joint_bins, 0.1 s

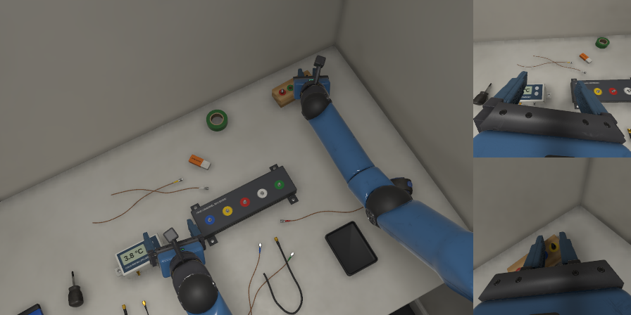R joints 24 35 50 -32 -38 -139, 709 -573 64, 55 -60 -59, -74 -67 0, 30. L joints -17 14 105 2 -66 164, 649 31 178, 76 -27 -60, -46 -86 -20, 94. Torso joints 667. Base. Camera 285 121 1318, 30 -27 -92, -75 -66 -5

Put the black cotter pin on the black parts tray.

128 128 128 128 128 128 0 128 128 128 128 128 128 255 128 128 128 128
